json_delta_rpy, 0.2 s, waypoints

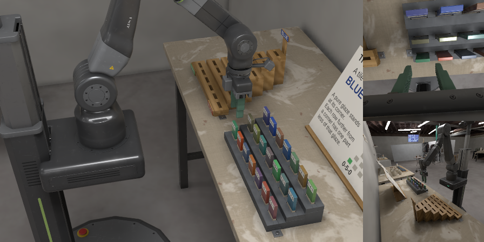R 467 -54 954, -1 1 -100, 1 -100 -1, 45. Base. Camera 88 -1206 1802, 14 79 -59, 98 -20 -3

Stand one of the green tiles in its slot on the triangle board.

{"arm": {"position": {"x": 2.1, "y": -1.0, "z": -10.7}, "rotation": {"roll": -0.4, "pitch": -0.3, "yaw": 0.1}}, "base": {"forward": 0.0, "left": 0.1, "turn_left": 0.0}}
